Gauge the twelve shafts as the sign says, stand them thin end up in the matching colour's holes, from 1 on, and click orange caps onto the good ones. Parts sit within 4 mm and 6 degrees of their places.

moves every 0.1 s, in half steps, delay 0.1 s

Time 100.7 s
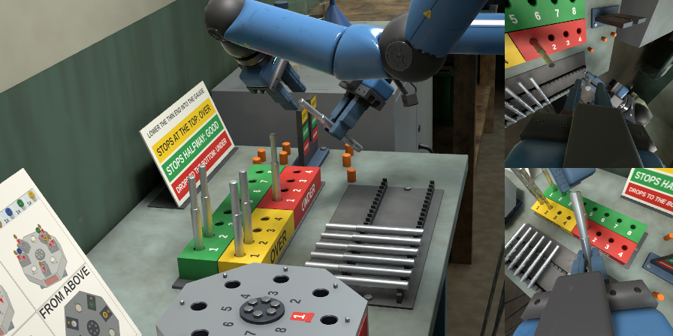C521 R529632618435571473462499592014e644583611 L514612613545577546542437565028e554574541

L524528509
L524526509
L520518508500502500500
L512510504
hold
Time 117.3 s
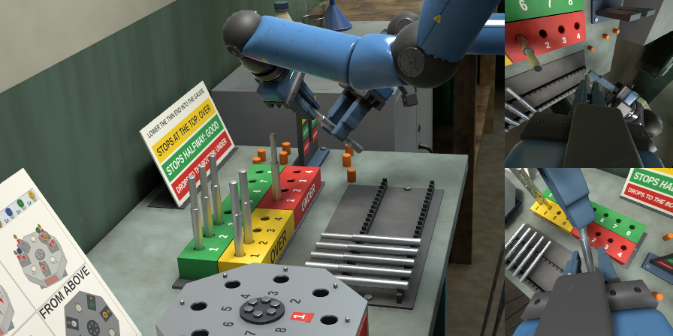C521 R529632618434571474462499592034e644583611 L520619615545577546543436564011e557576540

R501504491499502496500 L463500479492498513500
R505508484497506492500 L449500468490496520500
R511514469495510485500 L448500458489496525500
R514522455490514478500 L451500449487496525500
R516524446489518474500 L457500441487496525500
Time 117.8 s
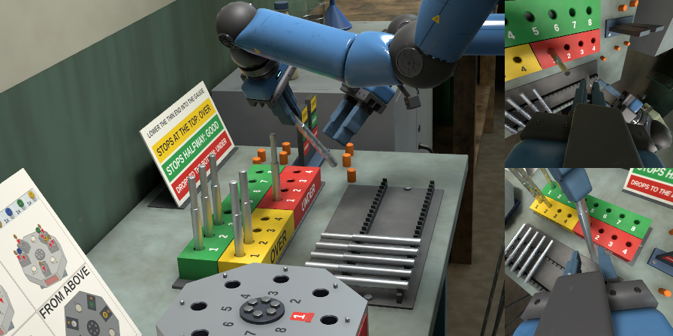C521 R530635613439575475467505594034e645583615 L508620607529587540551451570011e557576538

R518526441489520472500 L461498439487496525500
R518528441489520472500 L461496452487496525500
R518528441489518472500 L454494471487496525500
R516526442488518470500 L446492497486496526500
R517526444488520470500 L441492518486496526500
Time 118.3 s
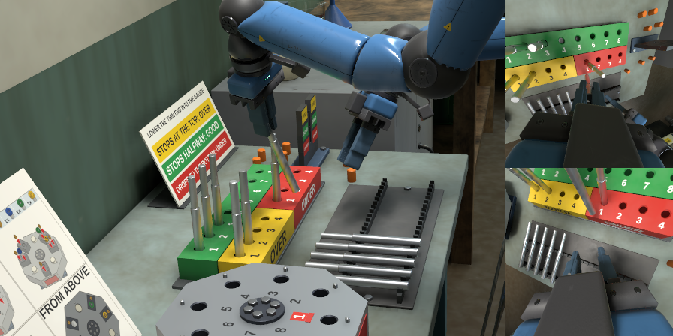C521 R535642597456587477488520597034e639585622 L496619595505596529558474577011e558578536

R518528441488520470500 L437494521487496525500
R518528441489518472500 L437496515489496525500
R518526441489518472500 L446498503491496522500
R518524441488520470500 L460498494492496520500
R518524441489518472500 L478500492496498512500
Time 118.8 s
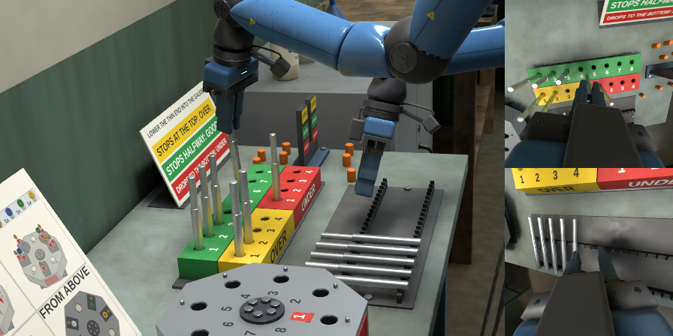C521 R540650581476593473513530594034e628587623 L480619598482597517558496581011e554574542

R516522446490516476500 L492498494497500505500
R513516462494512481500
R508510478496508487500
R503504491 L501498502
hold
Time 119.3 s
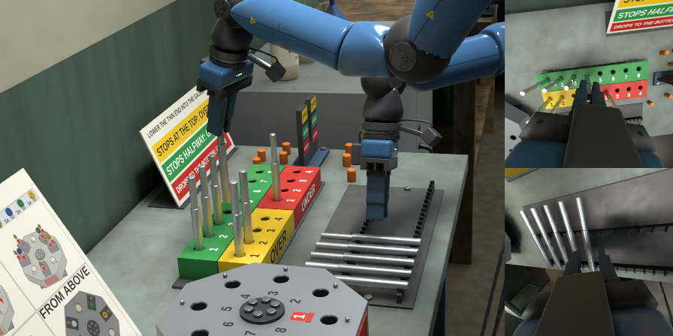C521 R543655570490595470530532590034e621587621 L478619597478596515558500581011e554574542

hold
hold
hold
R501504497500500500491
R501512496
R497522492
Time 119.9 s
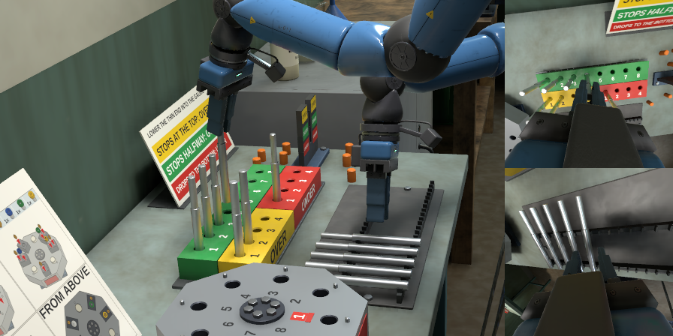C521 R543655570490595469530532590034e621588621 L478619597478596515558500581011e554574542

R498530488
R497534486
R498534488
R499526492498500501500
R499514496
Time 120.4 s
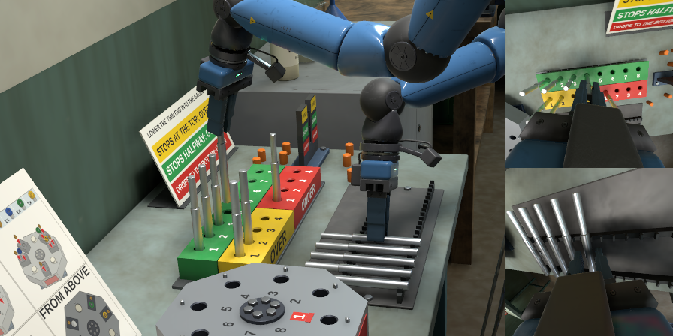C521 R542664567490595469530532590025e617588619 L478619597478596515558500581011e554574542

R499504498
hold
R500500500500500500475
R500500500
hold
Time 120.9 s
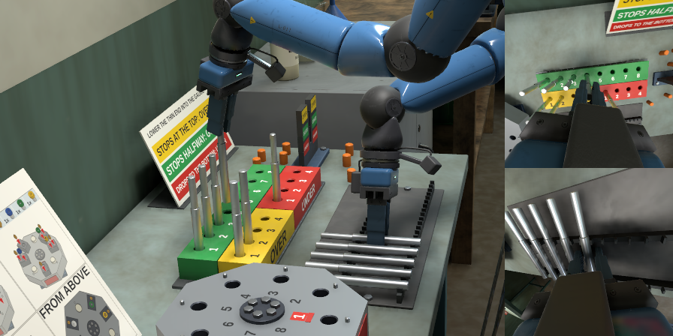C521 R542665567490594469530533590019e617588619 L478619598478596515558500581011e554574542

hold
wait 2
R500496500
R500490500
R501480502
R503466516502500499500
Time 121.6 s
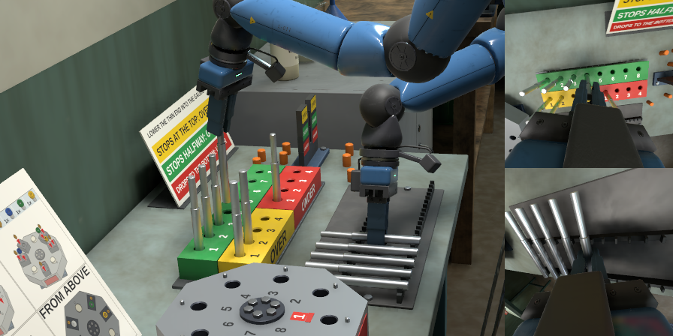C521 R542663567490594469530533590014e618588619 L478619597478596515558500581011e554574542

R503454533504500499500
R503456560506500498500
R505462583508500497500
R505468595508500497500
R506470599509500497500
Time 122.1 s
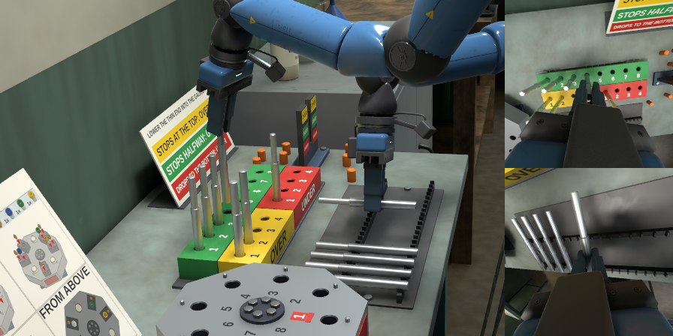C521 R543652585491596473530528591014e625587621 L478619598478596515558500581011e554574542

R506470599510500499500
R504468600510500499500
R504468600511500496500
R507468601511500496500
R505468602509500497500
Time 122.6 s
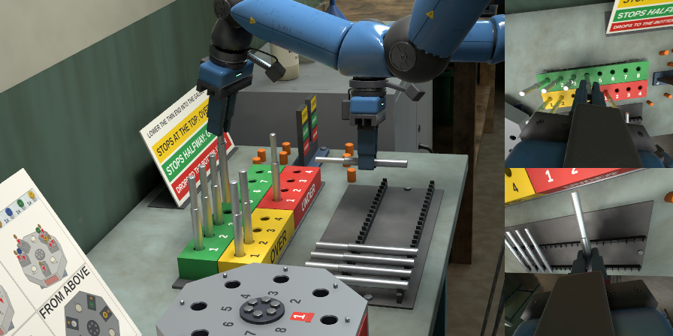C521 R544644612494598482531519593014e628587618 L478619597478596515558500581011e554574542

R505470602509500497500
R505470602511500496500
R505468602511500496500
R504468600509500497500
R504470600509500497500
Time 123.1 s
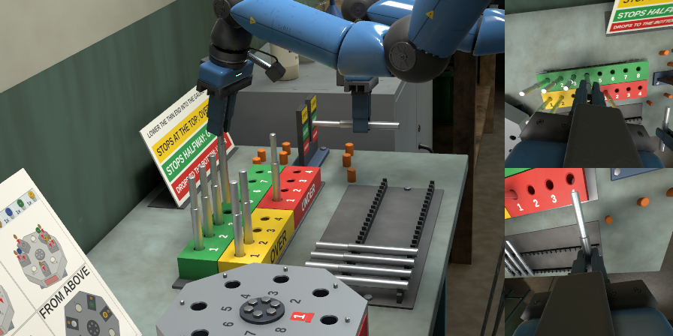C521 R545636639497599489532511594014e621587617 L478619598478596515558500581011e554574542

R496474601511500496500
R489480599511500496500
R478490592509500497500
R471498584508500497500
R472500562508500497500
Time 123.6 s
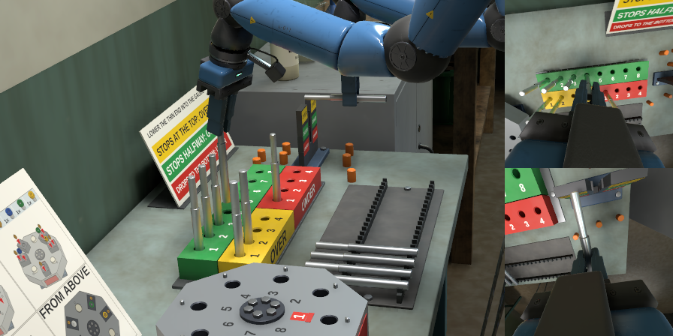C521 R542632665500600497532503595014e608587624 L478619598478596515558500581011e554574542

R480502536
R491500516
R497498505
hold
R500498500
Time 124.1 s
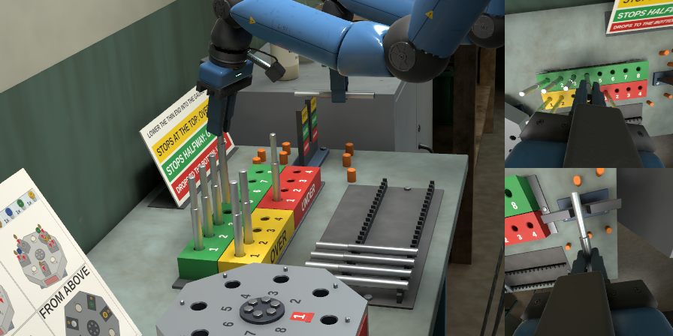C521 R539632670500600500532500595014e605586627 L478619598478596515558500581011e554574542

hold
hold
hold
hold
hold
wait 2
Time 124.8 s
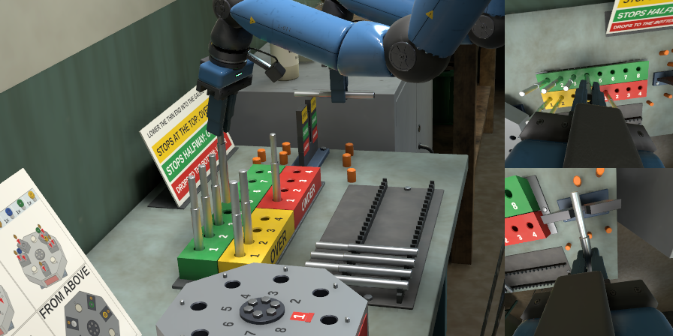C521 R539632670500600499532500595014e604586627 L478619598478596515558500581011e554574542

R501498497
hold
hold
R502496499
hold
R500502500 L502500499
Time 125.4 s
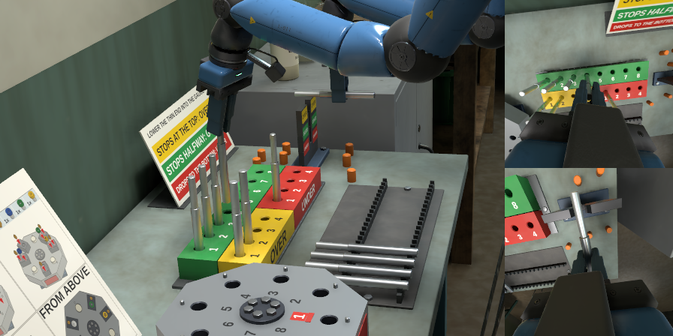C521 R539632670500600499532500595014e605587627 L478619598478596515558500581011e554574542

R500508500 L502504499
R502516499 L502512499
R502528499 L502520499
R502534499 L501522497
R502532499 L501522497
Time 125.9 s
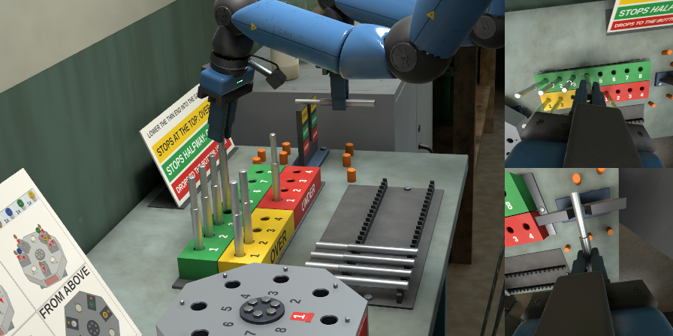C521 R539639670500600499532501595014e605587626 L478623598478596515558500581011e555575541

R500532500 L502526499
R500534500 L500530500
R500534500 L500532500
R502536499 L502530499
R502538499 L502524499
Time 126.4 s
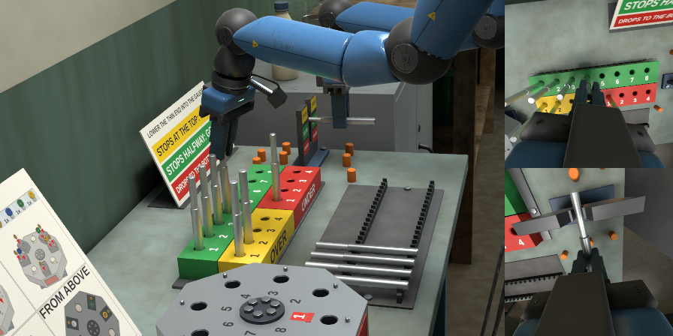C521 R539649670500600499532500595014e606587626 L478632597478596515558500581011e555575541

R502538499 L502514499
R500534500
R500528500 L500500500
R500522500
R500514500
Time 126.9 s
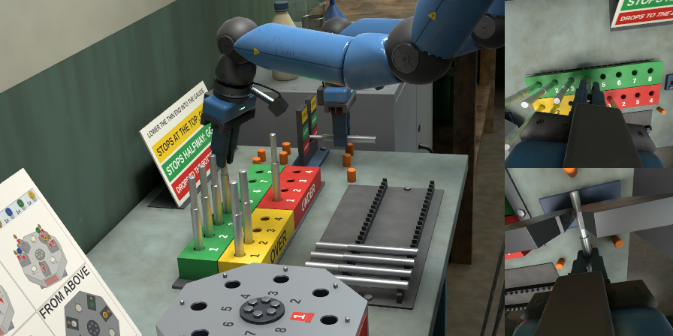C521 R539658670500600499532500595014e605586627 L478634598478596515558500581011e555575541

R500506500
hold
hold
hold
R502488499 L500502500500500500517
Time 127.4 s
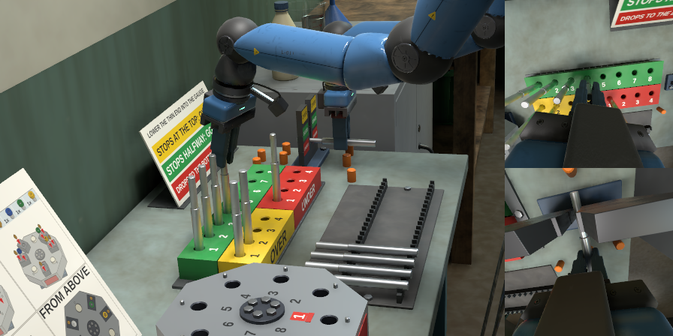C521 R539659670500600500532500595014e605587626 L478634597478596515558500581011e555575541

R502474499
R498450501
R500430500 L502500499
R499420498 L501490497
R501420496500498500500 L500476500
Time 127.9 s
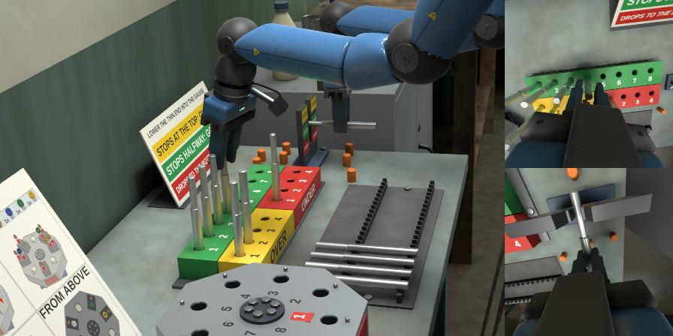C521 R539644670500600500532500595014e606587626 L478633597478596515558500581028e555575541

R501432485501496504500 L503454501501500497500
R503448472501492510500 L510440505504500494500
R504468454499486517500 L524448509508502487500
R504482444499480523500 L541464514511504477500
R505488439498478526500 L551474521514504472500
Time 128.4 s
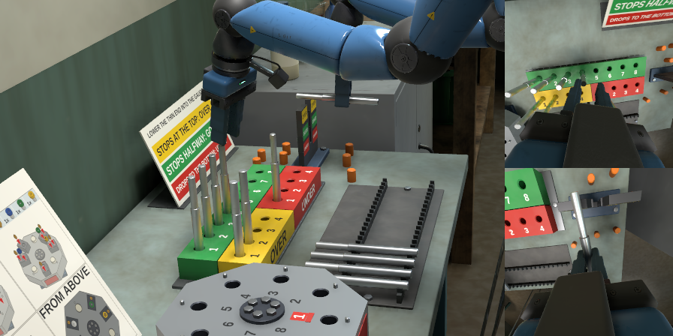C521 R540632659485599499519504598014e614588620 L484620600491597523559487580028e554574541

R502488438499476528500 L556482523514504468500
R498492437499476528500 L556484523516506467500
R494494439499476528500 L554482524516506467500
R488496439499476528500 L556482523516506467500
R484498440499478528500 L556482523516504467500
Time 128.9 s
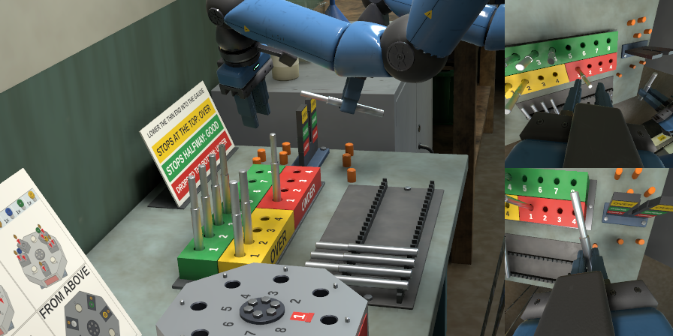C521 R538631644463593493497506600014e631586612 L498616606519592535555461574028e553574541

R480502439499478530500 L556480523516504467500
R478502440499476530500 L554478522516506467500
R478502440499476528500 L546482518514506472500
R478502440499476528500 L535488516509504478500
R478504442499476528500 L522492509506502487500
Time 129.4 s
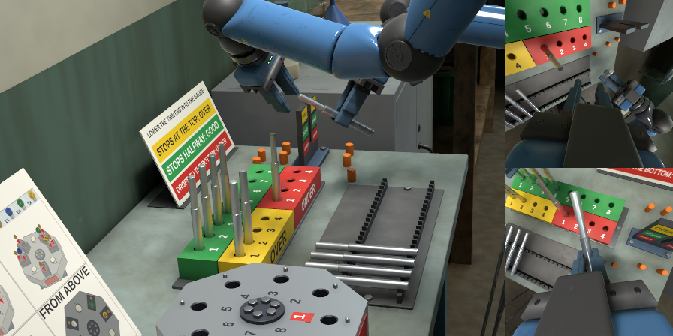C521 R532631627443580482474503597014e641584610 L511611612544578545544438565028e552573541

R480502448498478526500 L509496503503500495500
R487502462498484520500 L504500499501500497500
R492500477499492511500
R496500489499496504500
hold
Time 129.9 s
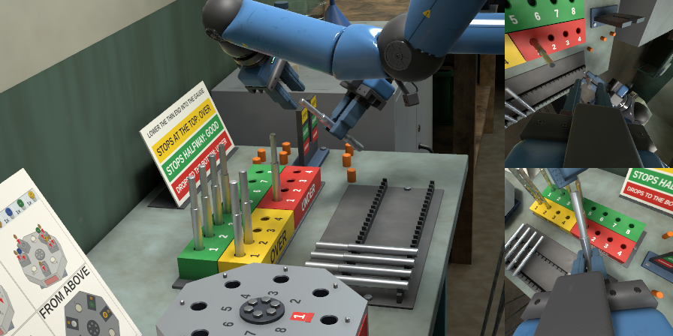C521 R529632618434571474462499593014e644583611 L513611612546576546542436564028e552573541

hold
R500498500
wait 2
L505502503
L510508505
L517516507
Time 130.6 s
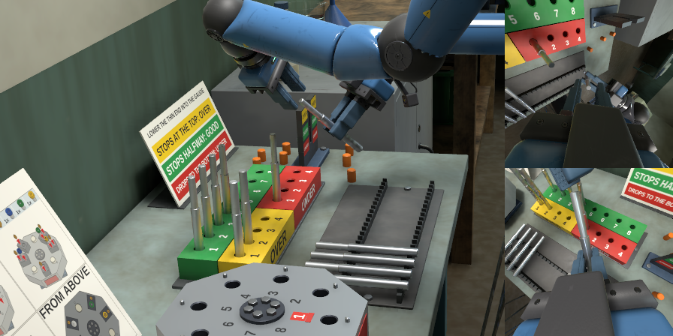C521 R529632618434571474462499593014e644583611 L514612613546576546542436564028e553574541

L522522509
L525526511
L527526510498500501500
L520518508
L510510505
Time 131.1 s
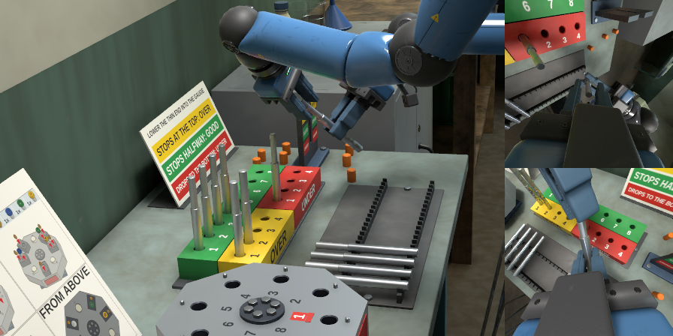C521 R529632618434570474462499593014e644583611 L520618615546577545543436564028e557576541

hold
L502502499
L500500500500500500480
hold
hold
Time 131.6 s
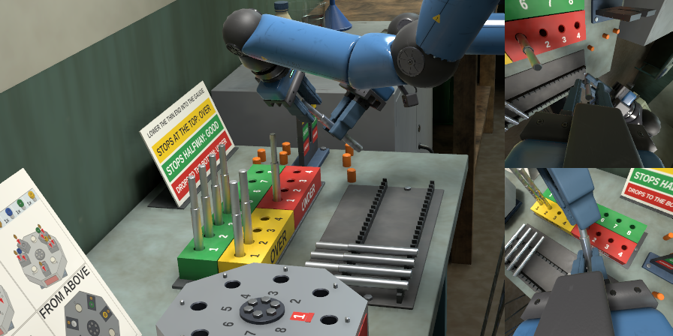C521 R529632618434571474462499593014e644583611 L520619615546577545543436564020e557576541

hold
L502498499500500500497
hold
R500500500500500500520
hold
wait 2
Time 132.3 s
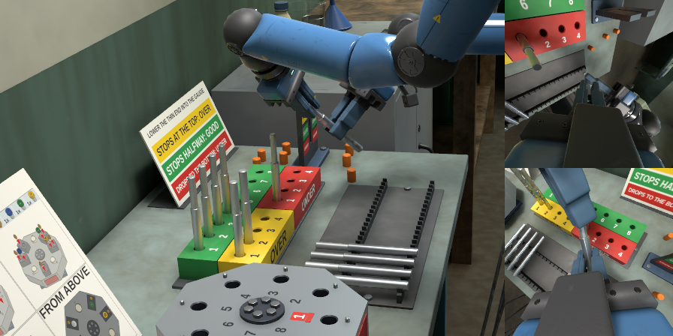C521 R529632618434570474462499592021e644583611 L520619615546577545543437565010e557576541

hold
hold
hold
L495496497499500504500
L491496497497502511500
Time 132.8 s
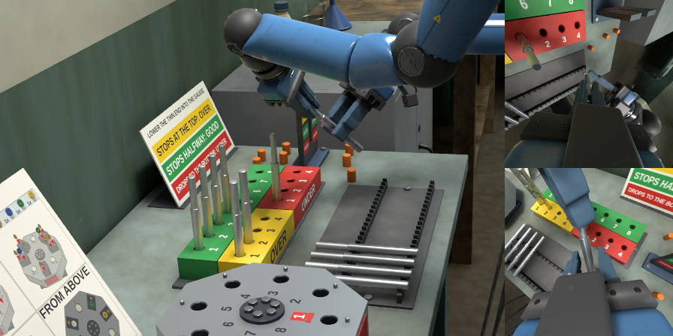C521 R529632618434570474462499592034e644583611 L520619615544578545544438565010e558576540

L485494494494502519500
R501500497 L478492492490502527500
R503502491499502498500 L476490491489502529500
R504506482497504492500 L477492493487502532500
R507514464493510485500 L477494499487502532500
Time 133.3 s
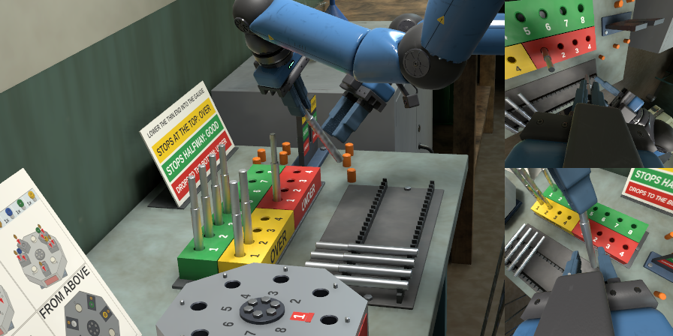C521 R529633615436573474464502593034e645583612 L514617613521591535560460569010e560577541

R510522448489514479500 L474496504487502532500
R513526439487516475500 L474498511488502534500
R514526434489518472500 L475500513488502534500
R515528432486518471500 L477504514487502532500
R515528432486518471500 L479506513487500532500
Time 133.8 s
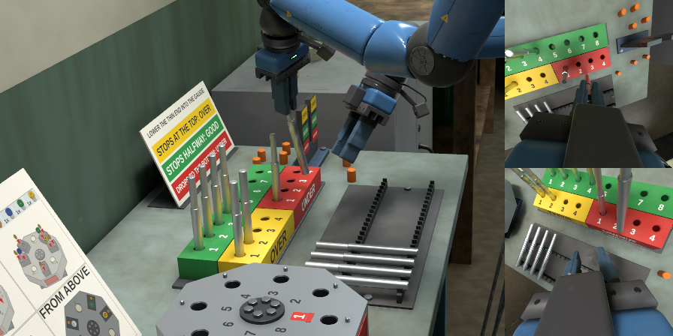C521 R533640599450583475480518596034e641584621 L507618616495597524569486571010e564577545

R514528430486518471500 L484504510491500524500
R514528430486518471500 L489502506495502516500
R515526432486518471500 L492502503497502509500
R514526430486518471500
R514526430486518471500
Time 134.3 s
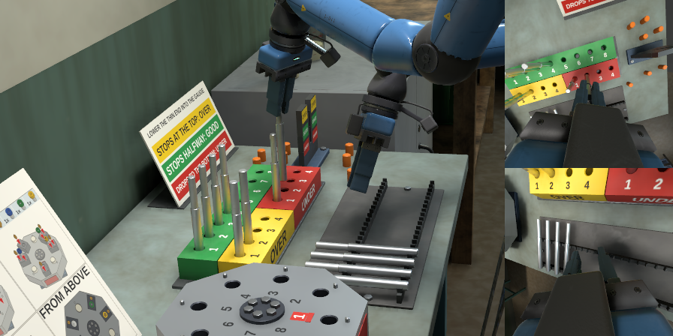C521 R537648580469591471504532595034e630587623 L504619618481596519571500571010e566577546

R513526432486518471500
R514526434487518473500
R514522441487516475500
R511516456490512482500
R506508473494506489500
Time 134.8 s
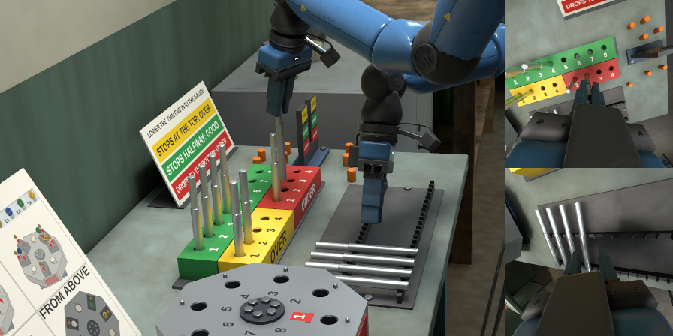C521 R540654564486592464527538588034e619588620 L504619618481596519571500571010e566577546

R502504487496502495500
hold
R502500499500500500500
hold
hold
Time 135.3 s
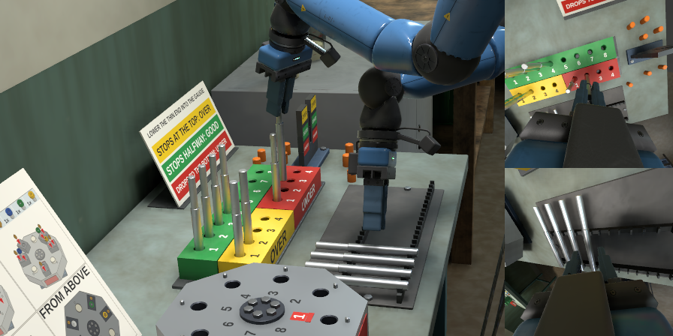C521 R540655562487592463529539588034e618588619 L504619618481596519571500571010e566577546

hold
R499504498500500500491
R499510496
R497520491
R497530486
R497534486
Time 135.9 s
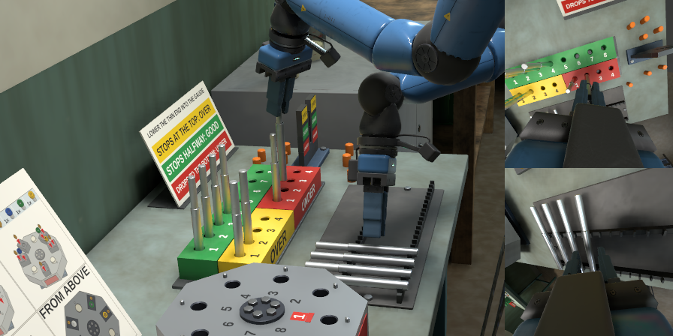C521 R540659560488592463529539588025e616588618 L504619618481596519571500571010e566577546

R497534486
R496524489
R498512494
R502506499
hold
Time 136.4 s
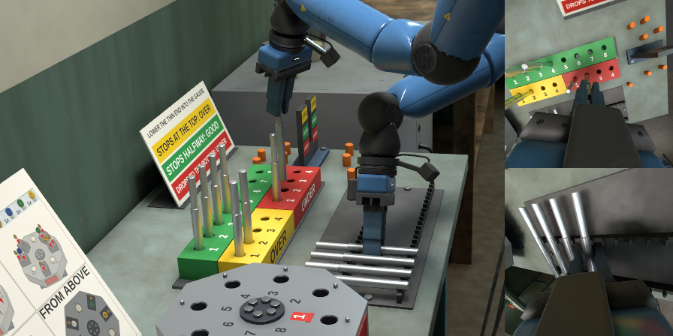C521 R539665558488592463529539588025e613588617 L504619618481596519571500571010e566577546

hold
R500498500500500500475
hold
hold
hold
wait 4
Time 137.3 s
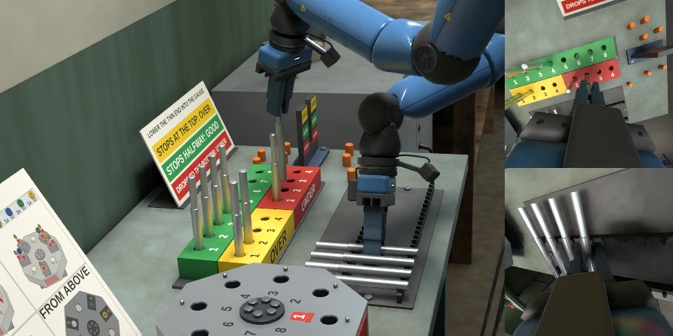C521 R539665558488592463529539588014e613588617 L504619618481596519571500571010e566577546

hold
hold
R500498500
R500490500
R501480502
R503466516
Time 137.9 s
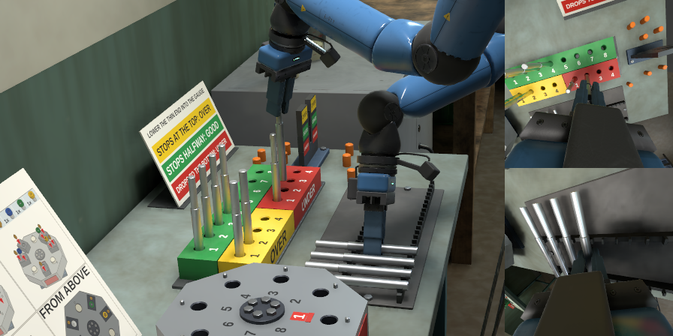C521 R539663558488592463529539588014e614588617 L504619618481596519571500571010e566577546

R507458534502500499500
R513460559506500498500
R519466582509500497500
R521470594509500497500
R520474599509500497500
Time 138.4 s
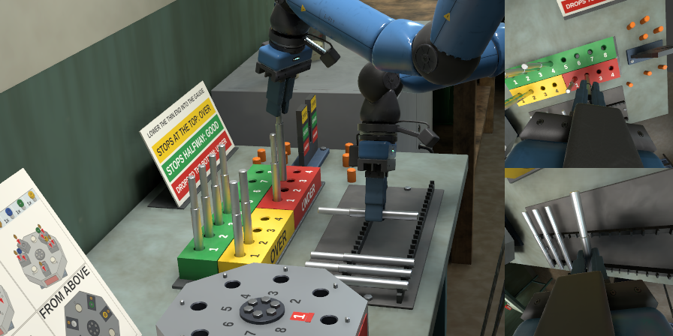C521 R543653576489594468529534589014e624587621 L504619618481596519571500571010e566577546

R521476601509500497500
R521476601511500496500
R523474600511500496500
R522474598511500496500
R521474601512500498500
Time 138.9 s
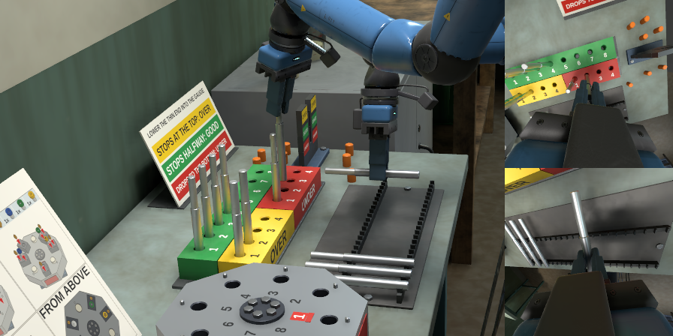C521 R549646603492597477530525592014e633586619 L504619618481596519571500571010e566577546

R521474601511500496500
R519474599511500496500
R513474601511500496500
R504470600509500497500
R493466599511500496500
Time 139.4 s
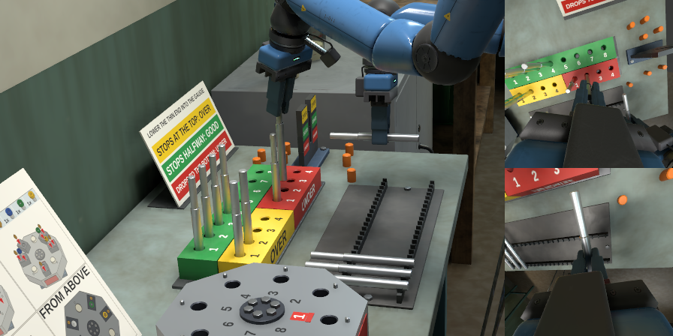C521 R553639630495599485531516594014e631586614 L504619618481596519571500571010e566577546

R484466598511500496500
R477466596511500496500
R470470594511500496500
R464478592511500496500
R458490590509500497500
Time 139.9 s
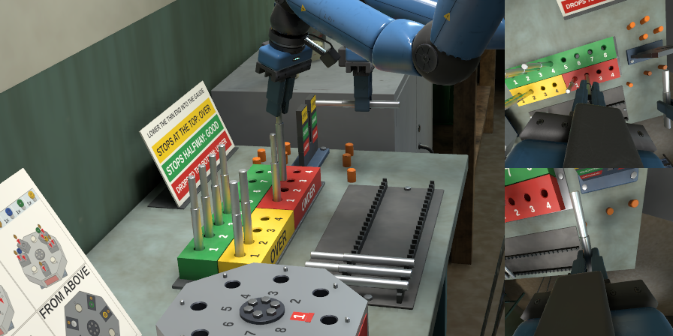C521 R546631656499600495532505595014e615588620 L504619618481596519571500571010e566577546

R457500580509500497500
R467504558508500499500
R478504535
R491502516
R497498505502500499500
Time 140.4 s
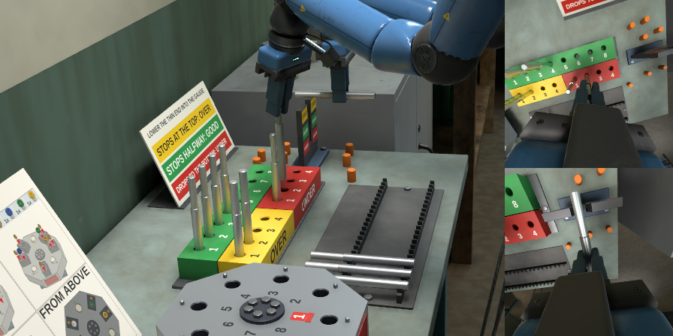C521 R539632670500600499532501595014e605587627 L504619618481596519571500571010e566577546

hold
hold
hold
R502504499 L500502500
R502512499 L502508499
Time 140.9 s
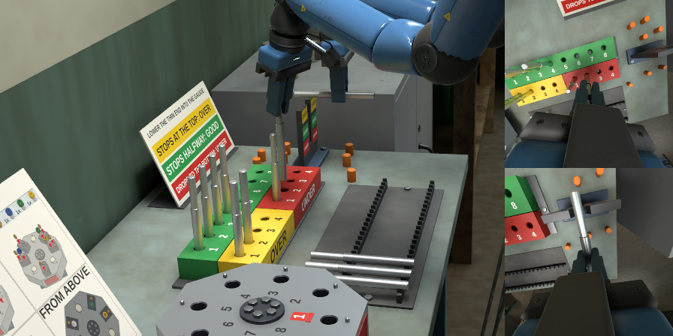C521 R539633670500600500531500595014e605586627 L504619618481596519571500571010e566577546

R502524499 L504516499
R504534499 L504522499
R504534499 L502524499
R502532499 L500524500500498500500
R500532500 L500528500
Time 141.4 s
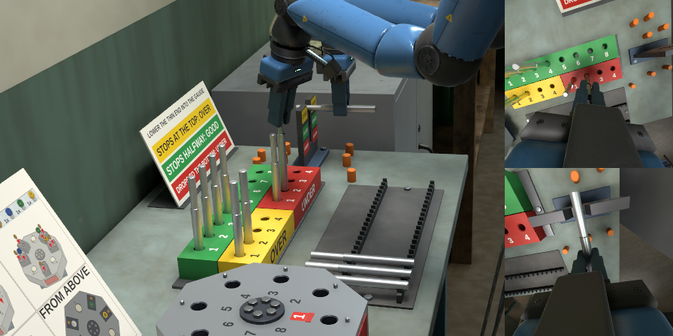C521 R539642670500600500531500595014e606587626 L504625618481596519570500571010e567578545

R500534500 L502534499
R500532500 L502532499
R500528500 L502528499
R500518500 L501518497
R502508499 L500508500
